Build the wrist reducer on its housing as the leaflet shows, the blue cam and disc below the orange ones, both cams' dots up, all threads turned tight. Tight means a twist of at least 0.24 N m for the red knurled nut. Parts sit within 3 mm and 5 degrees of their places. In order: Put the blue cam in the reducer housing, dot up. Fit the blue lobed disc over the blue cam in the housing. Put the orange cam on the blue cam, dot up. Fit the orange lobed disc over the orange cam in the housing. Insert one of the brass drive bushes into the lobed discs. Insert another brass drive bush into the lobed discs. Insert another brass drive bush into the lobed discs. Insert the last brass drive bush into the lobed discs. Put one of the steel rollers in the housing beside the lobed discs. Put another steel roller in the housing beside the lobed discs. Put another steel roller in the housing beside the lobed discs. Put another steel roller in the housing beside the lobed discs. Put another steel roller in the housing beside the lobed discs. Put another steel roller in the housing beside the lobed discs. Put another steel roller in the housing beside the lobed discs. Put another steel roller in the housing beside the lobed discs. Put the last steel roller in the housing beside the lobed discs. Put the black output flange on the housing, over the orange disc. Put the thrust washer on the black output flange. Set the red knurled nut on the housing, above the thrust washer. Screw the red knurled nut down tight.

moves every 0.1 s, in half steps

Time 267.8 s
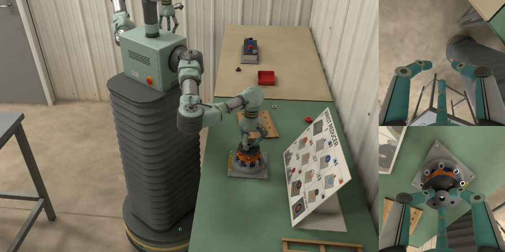C535 R557741556501600500400501502033t500476646i521512646m478513646e496680520 L468688749500600500586500450045t500531647i527485647m473485647e398627762

R498510499
R498510499
R496512499
R498510499
R498510499
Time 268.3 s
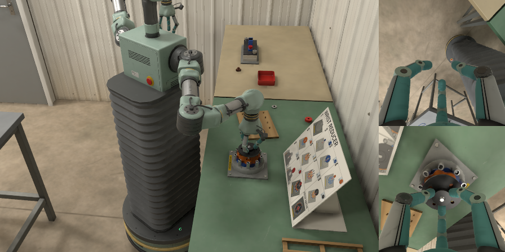C535 R557745556501600500400501502033t500476646i521512646m478513646e496682520 L468688749500600500586500450045t500531647i527485647m473485647e398627762

R498510499
R498512499
R498512499
R496510499
R496510499
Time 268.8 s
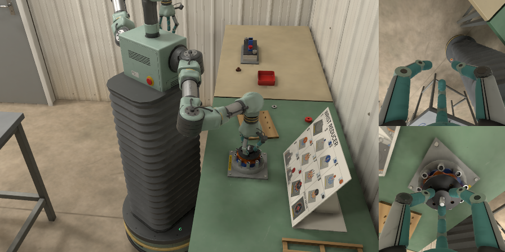C535 R557748556501600500400501502033t500476646i521512646m478513646e496683521 L468688749500600500586500450045t500531647i527485647m473485647e398627762

R496506499
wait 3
R498498499t500510496i487492495m513492494
R498498499500498500500t500502499i497498499m503498499e498506499
Rt500499500i501500500m499501500
R498496499t500498500i502501500m498501500
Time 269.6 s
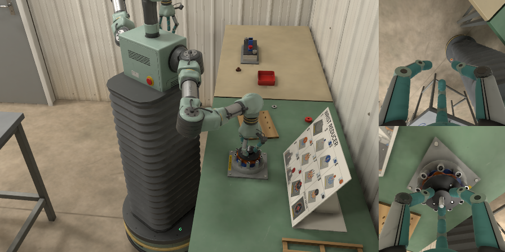C535 R557749556501600500400501502035t500475646i522513646m477513646e495684521 L467688749500600500586500450045t500531647i527485647m473485647e398627762

R498480499500498500500t500497500i503501500m498502500
R497464501m498501500
R498450499t500498500i502501500
R497450501499500502500t500498500m499501500
R498464499i501501500m499501500
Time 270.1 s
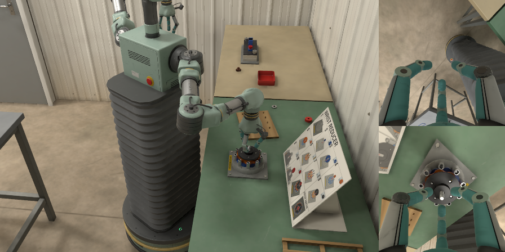C535 R557742556501600500400501501043t500471646i526514646m475515646e496680520 L468688749500600500586500450045t500531647i527485647m473485647e398627762

Ri501501500
Rt500499500
Rm499500500
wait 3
Rt500497501i503502501m498502501
Rt500485504i513508504m487508504
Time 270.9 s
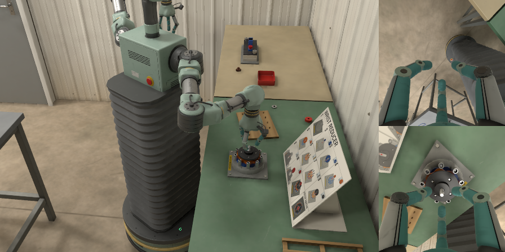C535 R557740556500600500400500501049t500467647i528516647m472516647e496679520 L467688749500600500586500450045t500531647i527485647m473485647e398627762

Rt500467504i528517504m472517504
Rt500460501i537521500m463521500
Rt500465496i531518496m469518496
hold
hold
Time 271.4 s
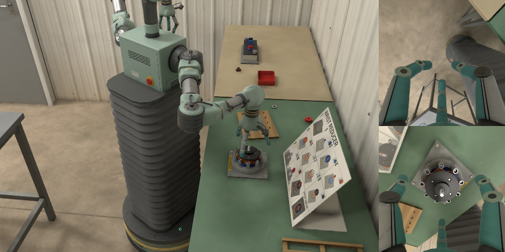C535 R557740556500600500400500501142t500419647i569540647m431540647e496679520 L467688749500600500586500450045t500531647i527485647m473485647e398627762

hold
hold
R499478504e503496499
R503462511t500506500i497498500m504498500e515492500
R513458531500498500500t500513500i490494500m510494500
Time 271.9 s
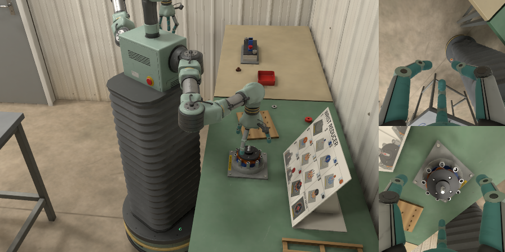C535 R557736557500600500400500501141t500422647i568539647m432539647e497678520 L467688749500600500586500450045t500531647i527485647m473485647e398627762

R522470555500494500500t500512500i490494500m510494500
R535492582500492500500t500510500i491495500m509494500
R543506602500490500500t500506500i491495500m509494500
R549516615500492500500t500505500i491495500m510494500e642522529
R550518619500490500500t500505500i491495500m510495500e649526541
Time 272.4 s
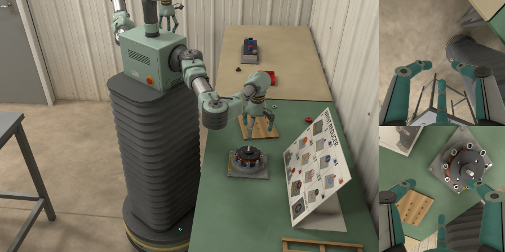C535 R565736574500600500400500496110t500435647i554531647m447530647e518679522 L468688749500600500586500450045t500531647i527485647m473485647e399627763

R550518619501490498500t500506500i491495500m510495500
R550516621503490499500t500507500i491495500m510494500
R550518621503490499500t500508500i490494500m510494499
R550518621500490500500t500509500i490494497m510494494
R550518621500490500500t500509500i490494492m510494490
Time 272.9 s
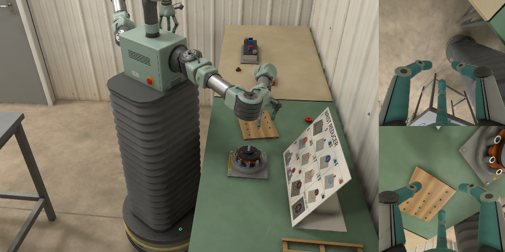C535 R578741602500600499401500487075t500448647i538522645m465520643e549680535 L468688749500600500586500450045t500531647i527485647m473485647e398627762

R550518621500490500500t500508500i490494489m511494488
R550518621503492499500t500511494i490494489m510494491
R550516619503492499500t500512490i491495493m503498495
R548516618503490499500t500512488i497498496m502499498
R550518619501490498500t500512491i497499499m503499500e579472626
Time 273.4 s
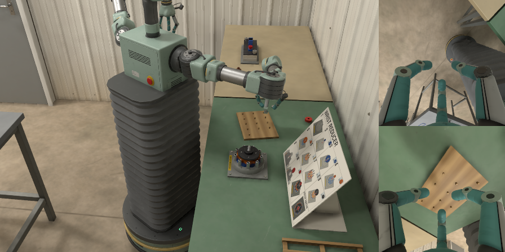C535 R590745628500600500402500481046t500466636i525514633m474515632e573673558 L468688749500600500586500450045t500531647i527485647m473485647e398627762

R550518621501490498500t500509495i498499500e572474630
R551518621501490498500t500502503i496497499m503498499e562480633
R550516621502490501500t500493504i499499500m501499500e550486632
R548516618502490501500t500498499e541496633
R546516611503490499500t500502496
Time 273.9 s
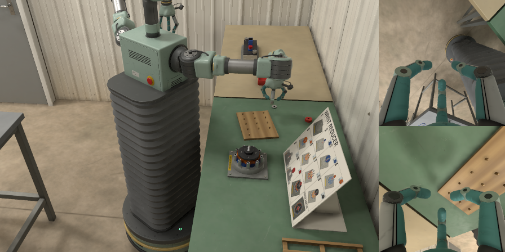C535 R601750655499600500404499473040t500469634i523513632m477513633e586669586 L468688749500600500586500450045t500531647i527485647m473485647e398627762

R543516602501490498500t500504497
R533524582t500503499
R525532560501496498500t500503500
R514540536
R507542517
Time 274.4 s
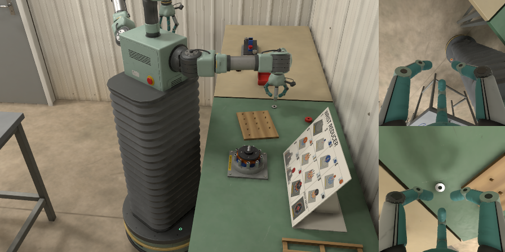C535 R608757670500600499405500469037t500473633i523513632m477513633e590672605 L467688749500600500586500450045t500531647i527485647m473485647e398627762

R501530504
hold
R498502499
hold
hold
R498516499
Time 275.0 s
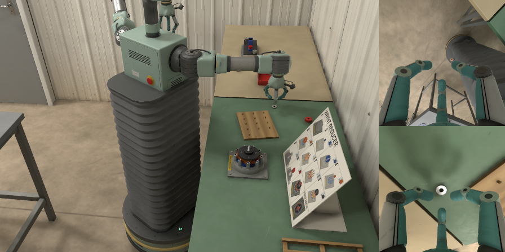C535 R608760670500600500405500469037t500474633i523513632m477513633e590674607 L467688749500600500586500450045t500531647i527485647m473485647e398627762

R500534500500502500500
R500552500
R500552500500504500500
R498544499
R498532499t500504500i496498500m504498500
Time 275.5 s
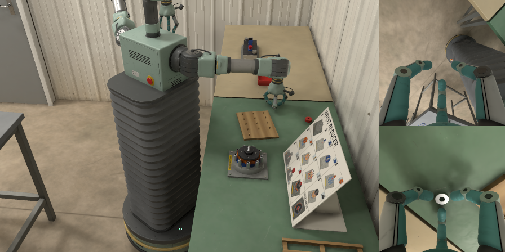C535 R608770670500600500404500471037t500474633i523513632m477513633e590680609 L468688749500600500586500450045t500531647i527485647m473485647e398627762

R498518499
R498506499500498500500t500504500i496498500m504497500
Rt500503500i496498500m504497500
R497498497500498500500t500503500i496498500m504498500
R499498497500498500500t500503500i496498500m504498500
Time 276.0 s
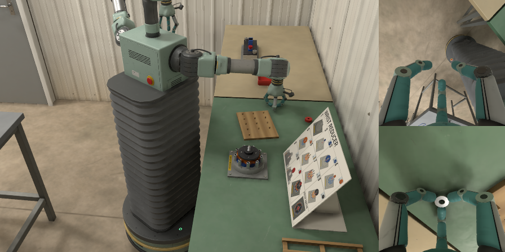C535 R608772671500600500405500470025t500479633i518510633m483510633e590681610 L467688749500600500586500450045t500531647i527485647m473485647e398627762

Rt500500499i498499499m502499499
R499500497500498500500t500501498i496498497m504498497
R499500497500498500500t500502497i495497496m506497496
Rt500503498m505498497
R498494499500498500500
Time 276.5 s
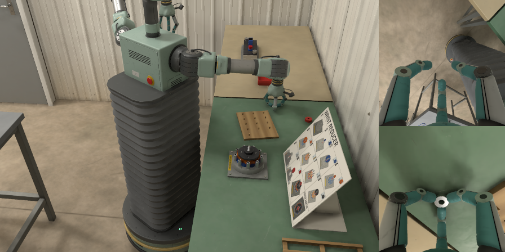C535 R608772670500600500405500469024t500479631i517509632m483509632e590681610 L467688749500600500586500450045t500531647i527485647m473485647e398627762

R497476497i496498498
R494454492
R490440480
R481438462501502498500
R469448433
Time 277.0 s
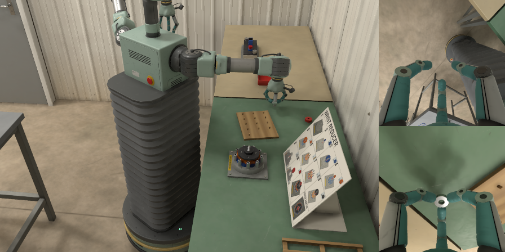C535 R607763667501600500405500469024t500479632i517509632m483509632e590677605 L467688749500600500586500450045t500531647i527485647m473485647e398627762

R458458409
R451466390
R446468380
R443468375499500502500
R443468375
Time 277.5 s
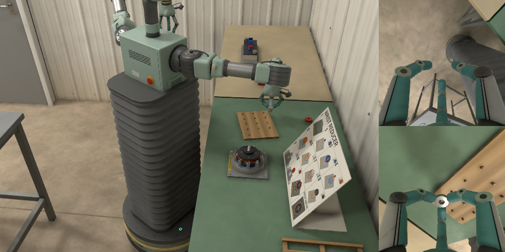C535 R596756643501600500405501469024t500479632i517509632m483509632e584673580 L467688749500600500586500450045t500531647i527485647m473485647e398627762

R443468375
R443468375m504497498
R442468374
R443468377
R441468376e394530386
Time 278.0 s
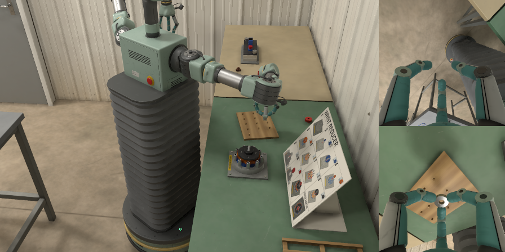C535 R584749616501600500405501469024t500479632i517509632m483509632e568675552 L468688749500600500586500450045t500531647i527485647m473485647e398627762

R443466377
R443468377
R443468375
R443468375
R442466374e352496430
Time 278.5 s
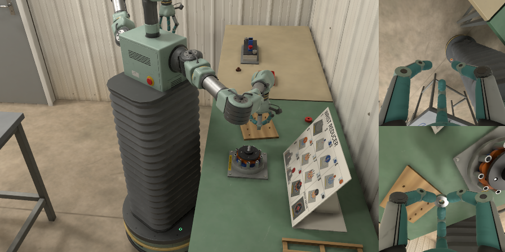C535 R572743589500600500405500469024t500479632i517509632m483509632e539679530 L468688749500600500586500450045t500531647i527485647m473485647e398627762

R442466374
R443468377
R445470382
R451474392e373470478
R460490409
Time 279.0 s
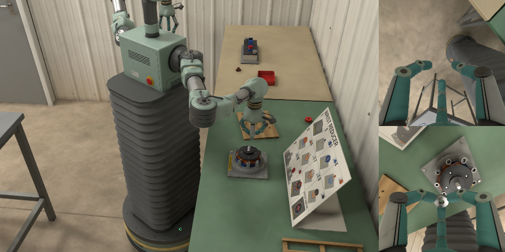C535 R560737563500600500405500469024t500479632i517509632m483509632e507674520 L467688749500600500586500450045t500531647i527485647m473485647e398627762

R468510431
R480530456
R488540477
R497532491
R497516497
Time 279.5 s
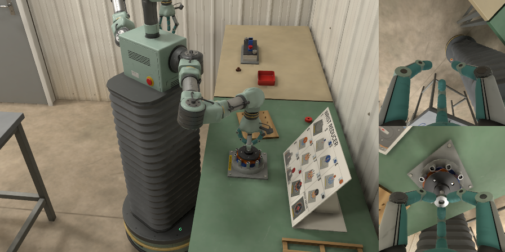C535 R557743556500600500405500469024t500479632i517509632m483509632e497675520 L468688749500600500586500450045t500531647i527485647m473485647e398627762

hold
hold
hold
hold
R498500499
R498502499
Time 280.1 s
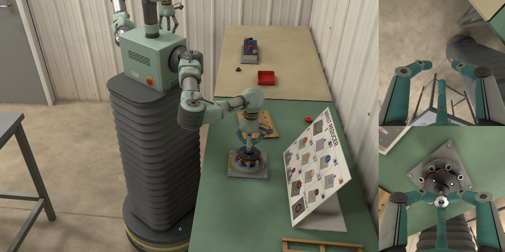C535 R557743556500600500405500469024t500479632i517509632m483509632e497675520 L467688749500600500586500450045t500531647i527485647m473485647e398627762

R498506499
R498510499
R498512499
R496512499e499516502
R498512499
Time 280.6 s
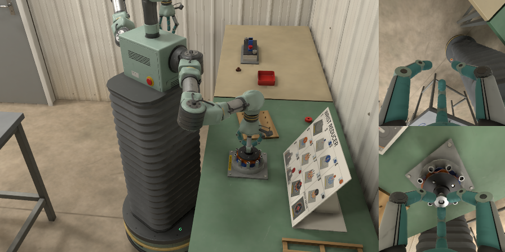C535 R557746556500600500405500469024t500479632i517509632m483509632e497677520 L467688749500600500586500450045t500531647i527485647m473485647e398627762

R498512499
R498514499
R498512499
R496510499
R498508499
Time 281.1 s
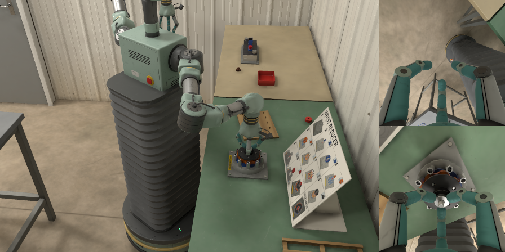C535 R557749556500600500405500469024t500479632i517509632m483509632e497679520 L467688749500600500586500450045t500531647i527485647m473485647e398627763

hold
R498502499
Rt500502500i495498498m504497497
hold
hold
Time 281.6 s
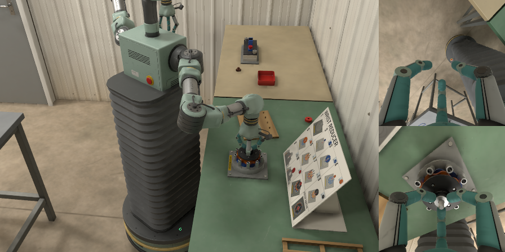C535 R557750556500600500405500469024t500479632i517509632m483508632e497680520 L467688749500600500586500450045t500531647i527485647m473485647e398627763

Rt500501500i498499499m503498499
R498498499500498500500t500500499i500500499m501500500
Rt500499500i501501500m499501500
R498496499t500497500i502501500m498502500
R498478499t500496500i503502500m497502500
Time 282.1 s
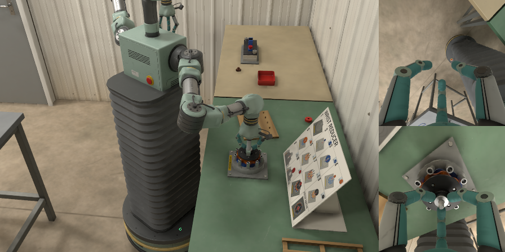C535 R557750556500600500405500469026t500478632i518510632m482509632e497679520 L467688749500600500586500450045t500531647i527485647m473485647e398627763

R498456499i503502500m497502500
R503436503i503502500m497502500
R511432512500498500500t500498500i503502500m496503500e516468497
R529448528500492500500t500495500i505504500m494504500e548480501
R550470547500486500500e580498505
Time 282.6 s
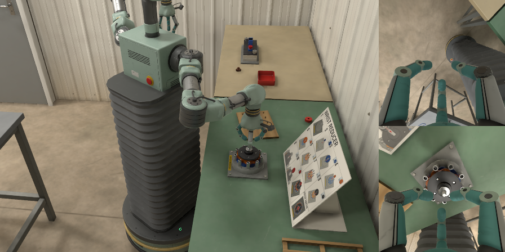C535 R558740557500600500405500468036t500473632i522512632m477512632e500674520 L467688749500600500586500450045t500531647i527485647m473485647e398627762

R571494567500482500500
R588510581502480501500t500499501
R596518587502478501500
R597518590500478500500e645512544
R597518590501478498500e637512552
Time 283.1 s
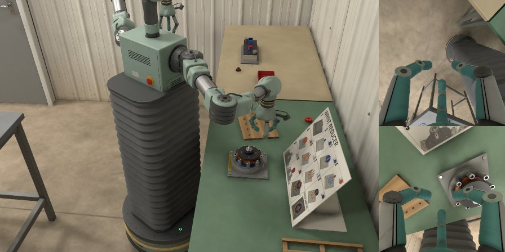C535 R577740574499600500411499454045t500469633i526515632m473515632e528675525 L468688749500600500586500450045t500531647i527485647m473485647e398627762

R595518591501478498500e632508561
R595518591501478498500e625504569
R595516591501478498500
R597516592501476498500
R597516592501476498500
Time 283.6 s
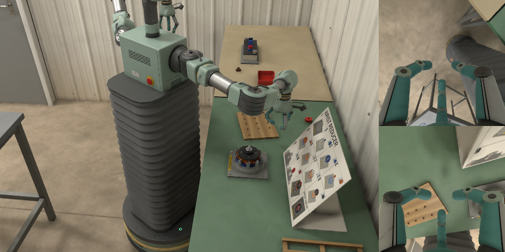C535 R599745594500600500420500439045t500469633i526515632m473515632e555675540 L468688749500600500586500449045t500531647i527485647m473485647e398627762

R597518592501478498500
R597518592501478498500
R595518589501478498500
R595516589501478498500
R595516589501478498500
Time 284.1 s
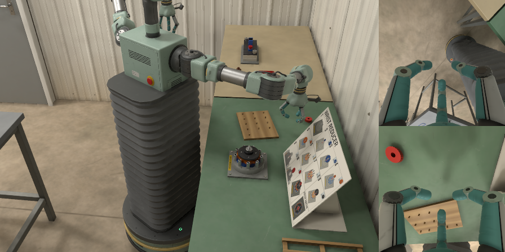C535 R621750613499600500432500427045t500469633i526515632m473515632e575674562 L468688749500600500586500450045t500531647i527485647m473485647e398627762

R595516591501478498500e567500631
R592516588501478498500
R584516579499478497500
R566522563499482497500
R546532546501488498500
